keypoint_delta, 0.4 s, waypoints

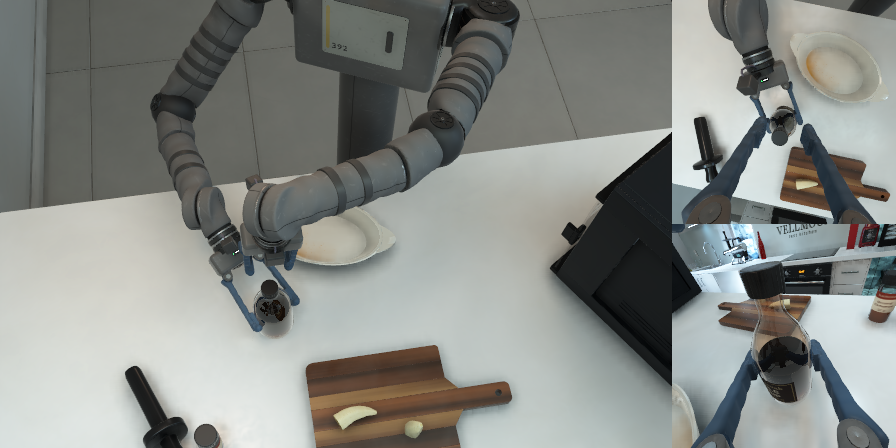R -100 1439 553, 57 37 -73, -79 0 -61, 75. L -102 1276 586, -10 99 11, 98 7 19, 55. Camera 1506, 1 89 46, 100 -2 0

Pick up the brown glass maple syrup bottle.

R501500500488500491509499508 L489513486523497470521507474
